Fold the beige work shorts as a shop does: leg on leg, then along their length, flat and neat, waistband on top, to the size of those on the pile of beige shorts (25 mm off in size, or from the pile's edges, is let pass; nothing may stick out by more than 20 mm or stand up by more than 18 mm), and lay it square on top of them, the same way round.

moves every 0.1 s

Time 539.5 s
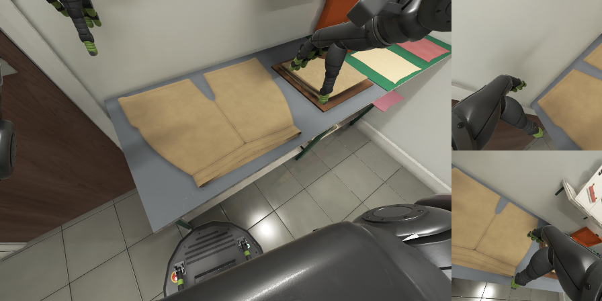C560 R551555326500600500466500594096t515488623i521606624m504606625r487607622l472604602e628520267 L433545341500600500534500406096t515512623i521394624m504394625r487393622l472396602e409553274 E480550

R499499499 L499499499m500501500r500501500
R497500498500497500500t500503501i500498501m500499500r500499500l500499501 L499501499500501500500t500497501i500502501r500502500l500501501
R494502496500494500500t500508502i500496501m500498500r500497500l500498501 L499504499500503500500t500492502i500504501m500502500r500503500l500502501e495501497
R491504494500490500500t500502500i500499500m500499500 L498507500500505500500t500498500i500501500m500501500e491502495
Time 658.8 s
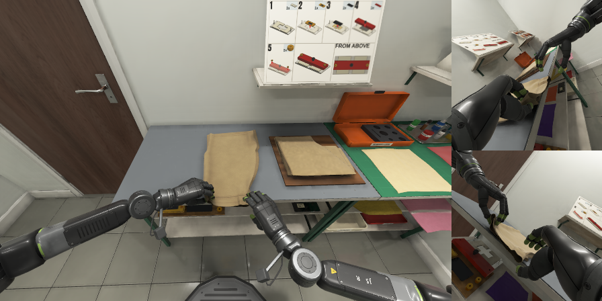C544 R522635312468571563468429563052t515513625i521580626m504580625r487581621l473583610e619603242 L485635320550583525426556463002t516458623i521441625m503441625r487445623l473444609e381593256 E500541

R501500494m500501500 L499491498e496494500
R502500494501499500500t500499500i500501500m500501500r500501500l500501500 L499490497e496494500
R502500494m500501500 L498490497
R501500494501499500500t500498500i500502500r500502500l500501500 L498490497
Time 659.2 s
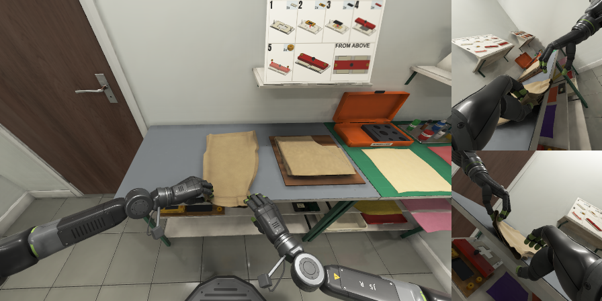C544 R522635309467570564468428562054t515512625i521581626m504582625r487582621l473584610e620603240 L484631319550583525426556462002t516458623i521441625m503441625r487445623l473444609e380591256 E500541

R501500493501499501500m500501500 L498490496i500509497
R501500493m500502500l500502500 L498490495
R500500493i500501500m500501500l500501500 L498491495
R500501493501499500500t500498500i500501500m500502500r500501500l500501500 L498492495m501505498
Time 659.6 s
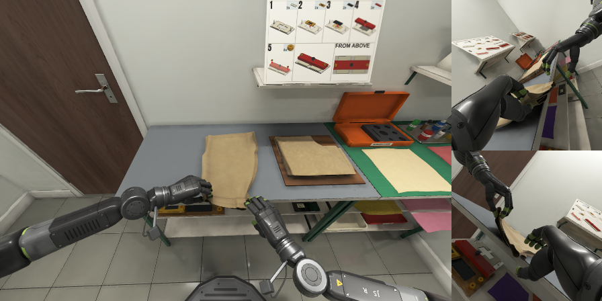C544 R523636307466569564468427561057t515511625i521583626m504583625r487583621l472586609e621602239 L483628318550583525426556462002t516458623i521441625m503441625r487445622l473444609e378589255 E500541

R500501493i500501500m500501500 L497494495
R500501494501499501500i500502500m500501500r500502500l500501500 L497495494
R499501493501499501500i500501500 L497497494
R499502493t500499500i500501500m500501500l500501500 L498498494
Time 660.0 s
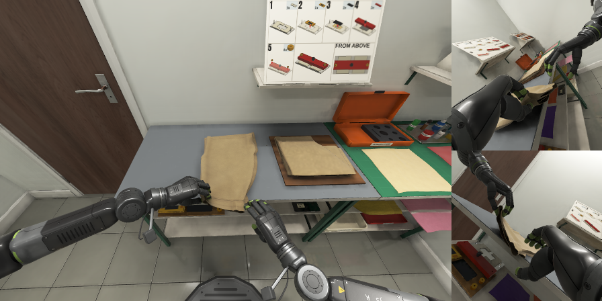C544 R522636304465567565467426559060t515509625i521584626m504584625r487585621l472587609e621602237 L482626315550583525426556462002t516459623i521441625m504441625r487445622l473444609e377588253 E500541

R499501493500499500500i500501500 L498499493
R499501494501499501500t500498500m500502500r500501500l500501500 L497500493
R499501494i500501500 L496500492
R499502494i500502500r500502500l500501500 L496500491
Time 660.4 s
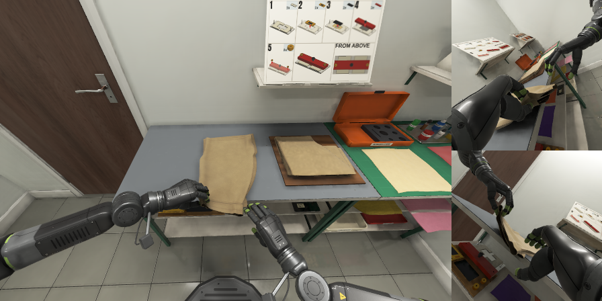C544 R522637301464567565467425558063t514508625i521585626m504586625r487586621l472588609e621602235 L481626313550583525426556462002t516459623i521441625m504441625r487445622l473444609e375587251 E500541

R498501494501499500500m500501500 L497499491
R498501495t501499500m500501500l500501500 L497500492
R497502495501500501500m500501500 L497500492
R497502496t500498500i500501500m500502500r500501500l500501500 L497500491
